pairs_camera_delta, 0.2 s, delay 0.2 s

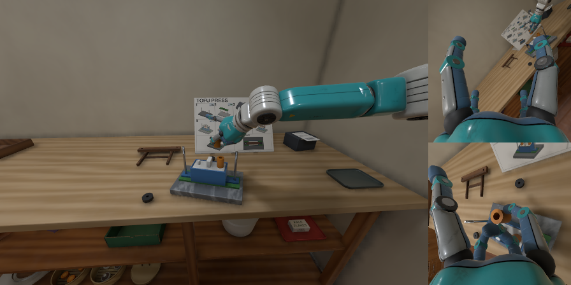R 13 -8 502, -49 35 80, 43 89 -14, 62, tips 0 -93 112, 17 0 125, 0 -17 79, -16 0 125. L -411 -14 -39, 38 -31 87, 93 11 -36, 126, tips 0 73 123, 73 0 123, 0 -73 123, -73 0 123. Base. Head -31 24. Camera 361, 0 -91 -41

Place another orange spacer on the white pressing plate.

R: position x=-62 y=+28 z=-24 rotation rx=+0.0 ry=-3.5 rz=-1.6 grip=+1 thumb thumb_x=+0 thumb_y=+0 thumb_z=+0 index index_x=-4 index_y=+0 index_z=-1 middle middle_x=+0 middle_y=+0 middle_z=+1 ring ring_x=+4 ring_y=+0 ring_z=-2 | L: position x=+0 y=+0 z=+0 | base forward=+0 left=+0 turn_left=+0.0
